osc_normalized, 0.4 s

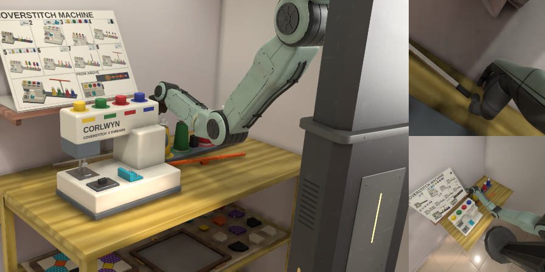R 809 101 39, 10 11 -99, 95 28 13, 12, tips 22 35 128, 24 79 130, 8 53 89, -13 49 80. Base. Camera -704 752 615, 80 -51 -31, -52 -85 6

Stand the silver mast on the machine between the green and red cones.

[0.004, 0.103, -0.109, 0.043, 0.006, -0.190, 0.79, 0.000, 0.000, 0.000, 0.000, 0.000, 0.000, 0.000, 0.000, 0.000, 0.000, 0.000, 0.000, 0.000, 0.000, 0.000]
